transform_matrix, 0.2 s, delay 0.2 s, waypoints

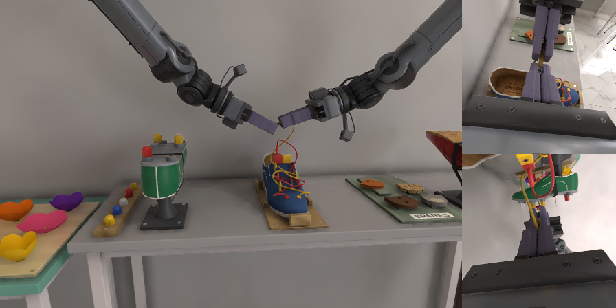R 438 -2 205, -1 95 -32, -100 -1 0, 6. L 438 33 191, 1 -88 -48, -100 -1 0, 6. Base. Camera -310 172 311, 97 -5 -24, -6 -100 -2
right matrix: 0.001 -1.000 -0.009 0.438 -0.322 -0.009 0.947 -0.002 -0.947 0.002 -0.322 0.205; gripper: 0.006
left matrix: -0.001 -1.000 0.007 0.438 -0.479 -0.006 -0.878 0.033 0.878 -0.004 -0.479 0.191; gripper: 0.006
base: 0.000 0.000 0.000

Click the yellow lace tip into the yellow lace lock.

right matrix: 0.001 -1.000 -0.010 0.438 -0.321 -0.009 0.947 -0.002 -0.947 0.003 -0.321 0.206; gripper: 0.000
left matrix: -0.001 -1.000 0.009 0.438 -0.481 -0.007 -0.877 0.034 0.877 -0.005 -0.481 0.191; gripper: 0.016
